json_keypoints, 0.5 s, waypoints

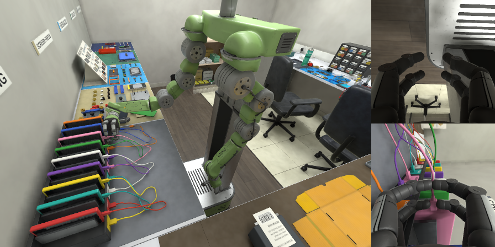R 570 19 929, 9 100 0, 1 0 100, 0, tips 18 -7 130, 18 5 130, -18 12 129, -18 -12 130. L 17 197 463, -26 0 -96, 0 -100 0, 30, tips 18 23 147, 18 -23 147, -18 -23 147, -18 23 147. Base. Camera 458 675 1495, -29 -72 -63, -94 35 4
{"right": {"points": [559.5, -100.9, 928.5, 570.3, 18.6, 918.7, 570.5, 18.5, 938.7], "thumb": [18.5, -7.0, 130.4], "index": [18.4, 5.1, 130.2], "middle": [-18.4, 11.9, 129.4], "ring": [-18.4, -12.4, 129.9]}, "left": {"points": [49.1, 197.4, 578.2, 17.4, 172.4, 462.5, 17.2, 222.5, 462.5], "thumb": [18.4, 23.2, 146.7], "index": [18.4, -22.8, 146.8], "middle": [-18.4, -22.8, 146.8], "ring": [-18.4, 23.0, 146.6]}, "base": [0.0, 0.0, 0.000]}

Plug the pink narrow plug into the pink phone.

{"right": {"points": [568.2, -100.7, 930.0, 578.9, 18.8, 920.0, 579.1, 18.8, 940.3], "thumb": [18.8, 9.7, 116.9], "index": [18.4, -20.5, 108.8], "middle": [-18.4, -12.9, 112.1], "ring": [-18.4, 13.3, 111.0]}, "left": {"points": [49.0, 197.5, 578.2, 17.3, 172.3, 462.5, 17.2, 222.6, 462.5], "thumb": [18.4, 23.3, 146.0], "index": [18.4, -23.1, 146.9], "middle": [-18.4, -23.1, 146.9], "ring": [-18.4, 22.9, 147.1]}, "base": [0.1, 0.0, 0.000]}
